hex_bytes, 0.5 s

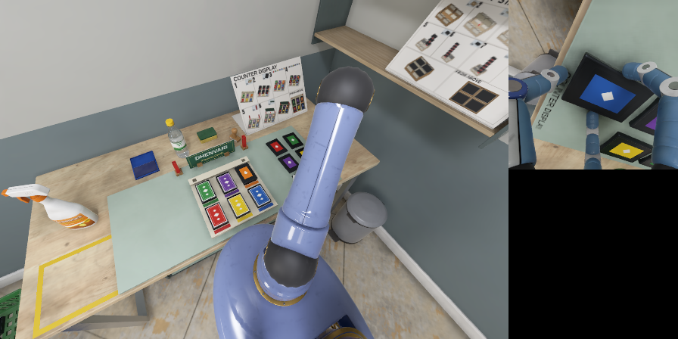R 236 750 475, -1 100 1, -49 -1 87, 74, tips 0 -41 146, 41 22 146, -42 23 146. Base. Camera 780, 0 81 59, 100 0 0

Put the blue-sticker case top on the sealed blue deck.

A5586463E8067E080094F800800800800800800800800800800800800
